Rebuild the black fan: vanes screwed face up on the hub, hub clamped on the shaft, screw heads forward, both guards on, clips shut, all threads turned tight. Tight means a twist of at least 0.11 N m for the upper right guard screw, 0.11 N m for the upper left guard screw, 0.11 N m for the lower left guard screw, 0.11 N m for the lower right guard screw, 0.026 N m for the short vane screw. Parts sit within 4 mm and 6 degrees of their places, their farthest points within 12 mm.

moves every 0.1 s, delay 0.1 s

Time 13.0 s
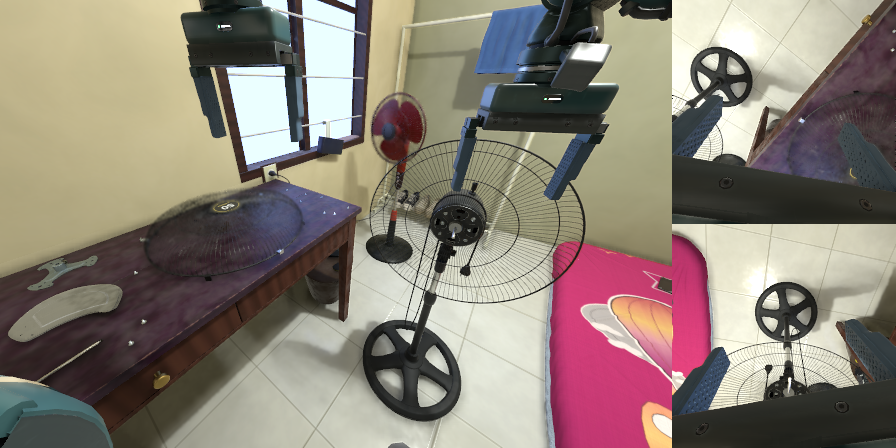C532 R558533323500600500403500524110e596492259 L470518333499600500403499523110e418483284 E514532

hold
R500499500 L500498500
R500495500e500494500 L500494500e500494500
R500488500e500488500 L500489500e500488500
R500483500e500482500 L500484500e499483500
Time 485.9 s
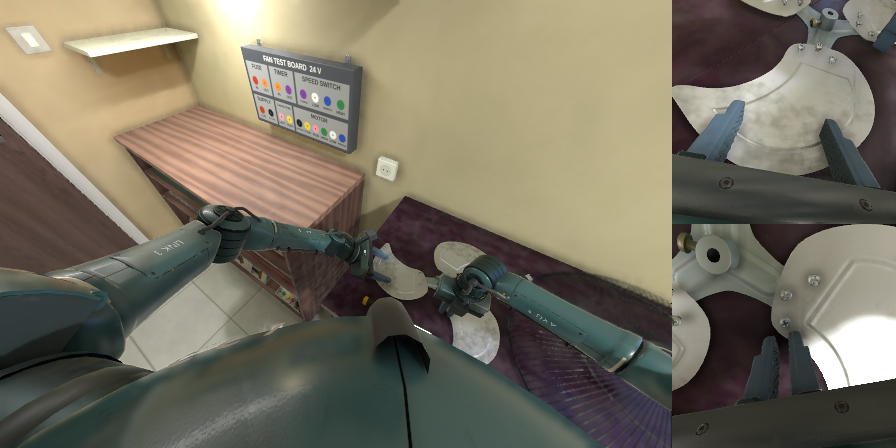C549 R577660308500600501587500451011e614584247 L541659341581559496494502400072e448578312 E511549

hold
hold
R500502502500503500500
R500502502500521500500
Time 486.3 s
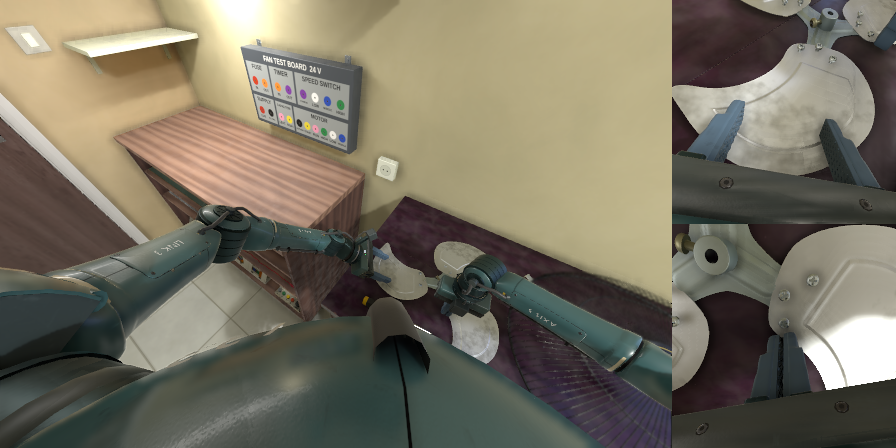C549 R578660308500600500587500451002e614584247 L541659341581559496494502400072e448578312 E511549

R500502502499540501500
R500502501499550501500
R500502501499553500500
R501502501499553500500e495508495
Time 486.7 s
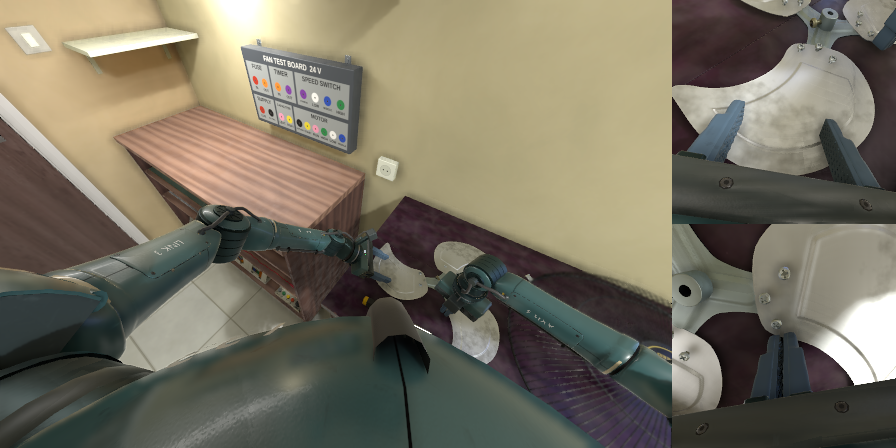C549 R577660308499600500555500416002e613587245 L541659341581559496494502400072e448578312 E511549

R501502502499549500500
R501502501499531500500
R501502501499513500500
hold
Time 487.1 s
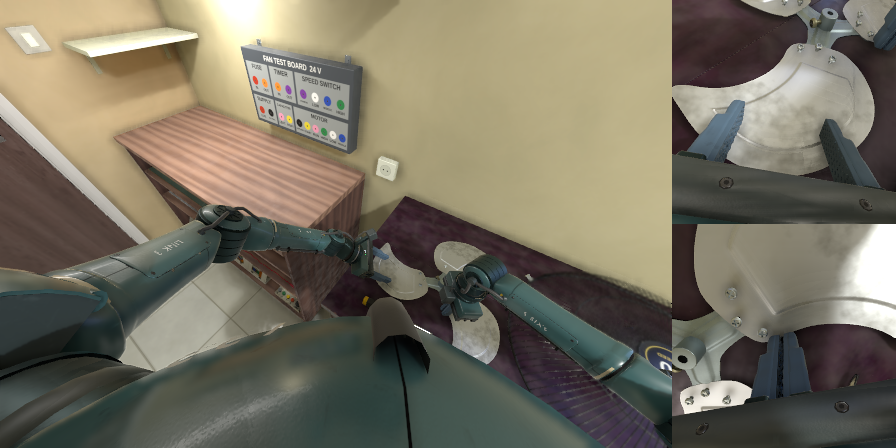C549 R577660308500600500496500400002e611590243 L541659341581559496494501400072e448578312 E511549

hold
R501502501500499500509
hold
hold
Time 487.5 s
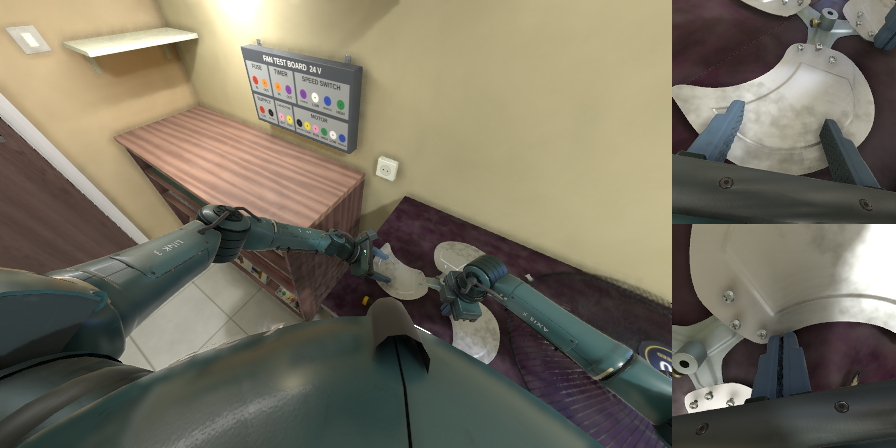C549 R577660308500600500491500400002e611590243 L541659341581559496494501400072e448578312 E511549

hold
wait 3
R501501503500496500500
R501501502500477500500
R500502501500456500500
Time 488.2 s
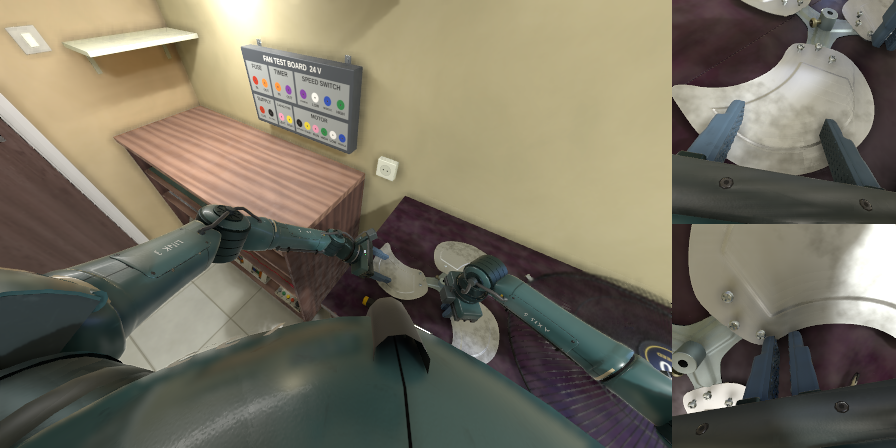C549 R577660308500600500493500400011e611590243 L541659341581559496494501400072e448578312 E511549

R500501501500445500500
R500501501500443500500
R501501502500442500500
R501502502500442500500
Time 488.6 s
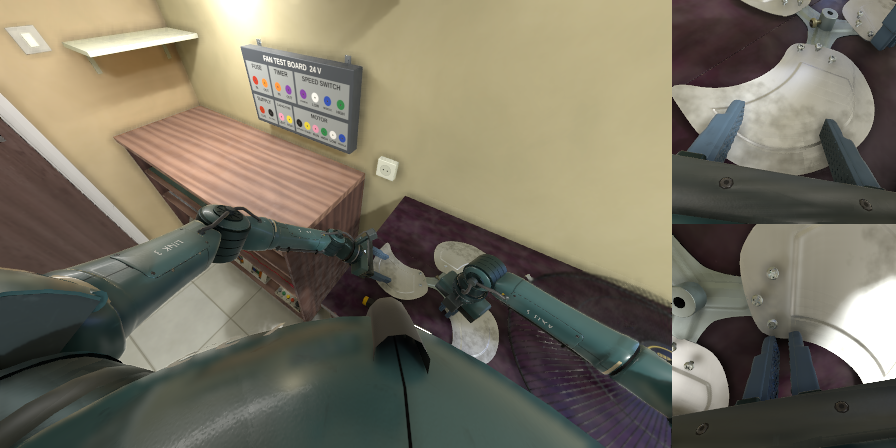C549 R577660308500600500561500421011e614586246 L541659341581559496494501400072e448578312 E511549

R500502502501442500500
R500501501500442500500
R500501501500442501500
R501501501500443501500
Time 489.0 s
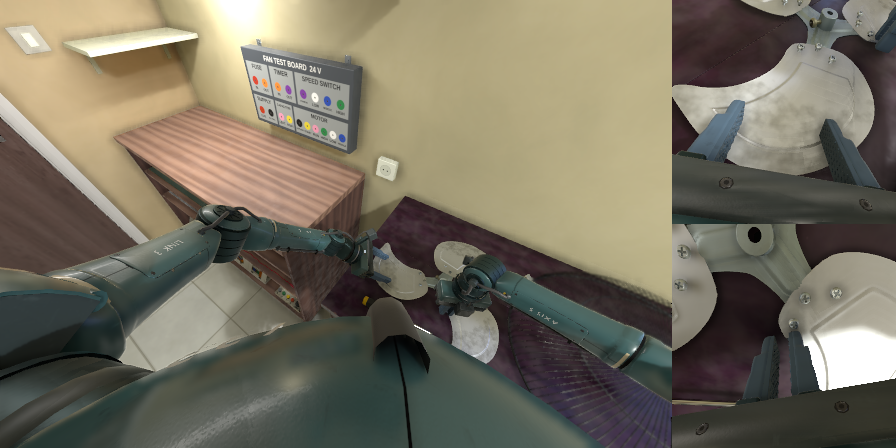C549 R577660308500600501598500482011e616582249 L540659341581559496494501400072e448578312 E511549

R501502501500443500500
R500501502501442500500
R500502502500442500500
R500502502500443500500
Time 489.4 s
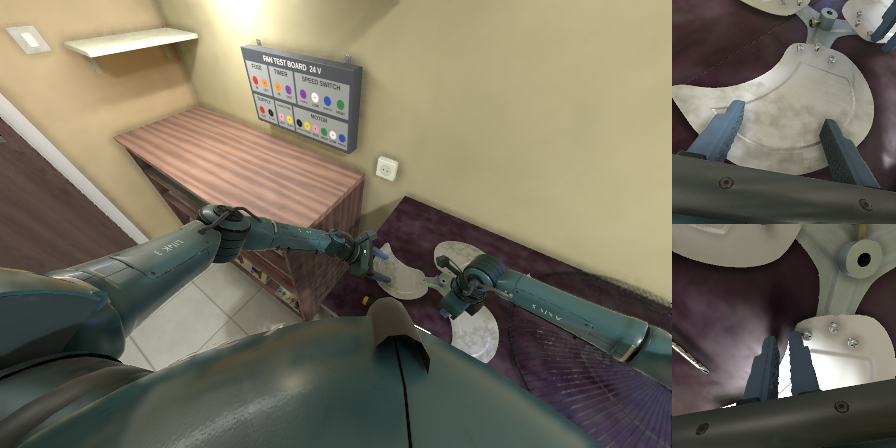C549 R577660308500600500572500570011e617578251 L541659341581559496494501400072e448578312 E511549

R500501502500443500500
R500501501500442501500
R500501502500442501500
R501502501500442500500
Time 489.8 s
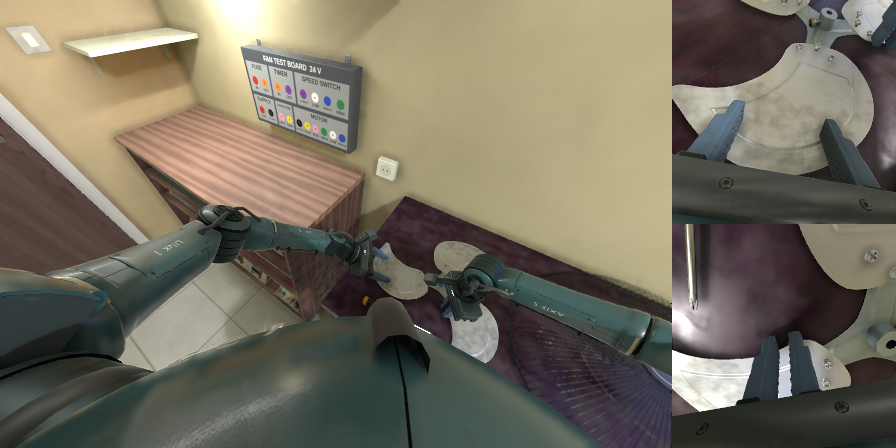C549 R577660308500600500496500600011e618575254 L541659341581559496494501400072e448578312 E511549

R501502501500442500500
R501501501500442500500
R500501501500443500500e501490508
R500502501500442500500
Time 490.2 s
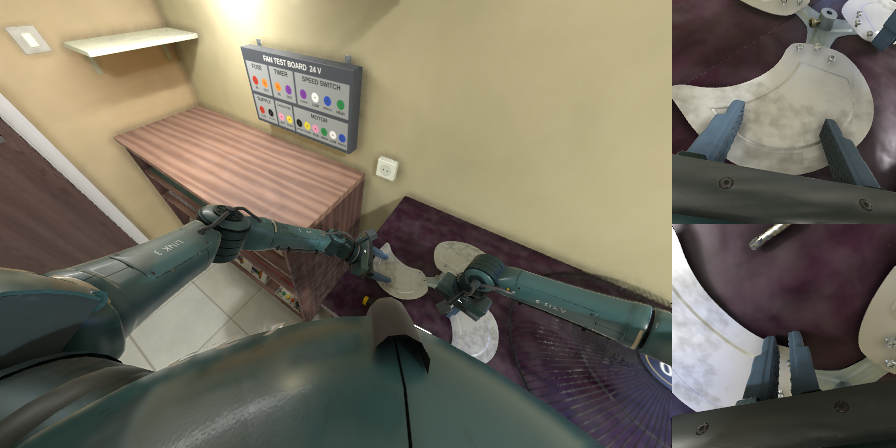C549 R577660308500600500423500564011e619571256 L540659341581559496494501400072e448578312 E511549

R500501502500442500500
R501501501500446500500
R501502502500466501500
R501502501
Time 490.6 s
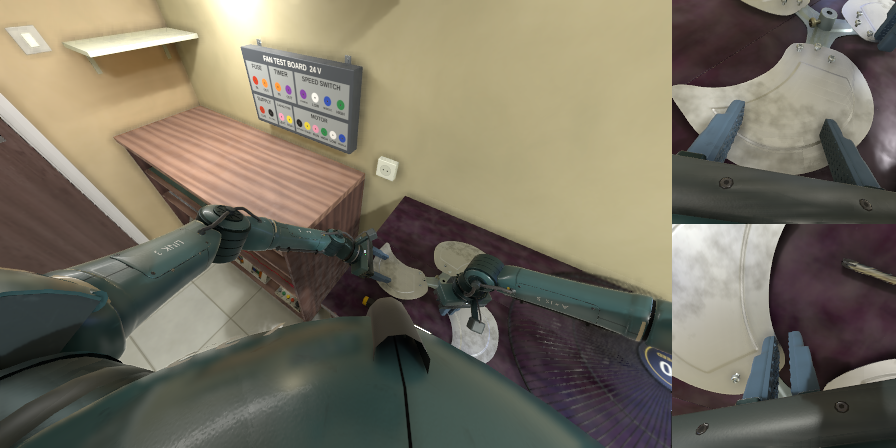C549 R577660308500600500400500496011e619568259 L540659341581559496494501400072e448578312 E511549

R501501501500498500500
hold
hold
R500503502
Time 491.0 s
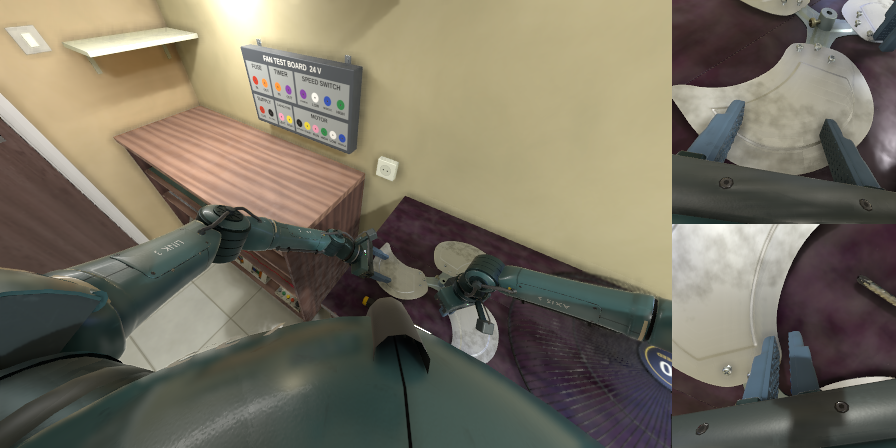C549 R577660308500600501403500475011e619567259 L541659341581559496494501400072e448578312 E511549

R500504502499504500495
R500503502499524500500
R500503501499546500500
R500503500499557500500
